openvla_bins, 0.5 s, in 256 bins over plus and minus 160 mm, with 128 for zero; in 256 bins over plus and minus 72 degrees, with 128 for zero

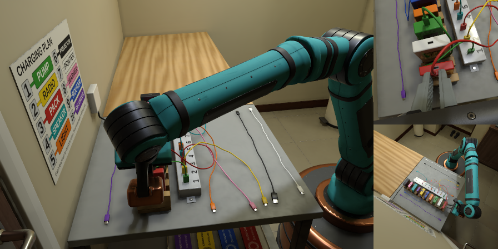R -91 97 683, -3 38 92, 99 -9 7, 11. Base. Camera 1399, -4 -85 -53

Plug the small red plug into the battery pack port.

128 127 129 128 128 128 0 128 128 128
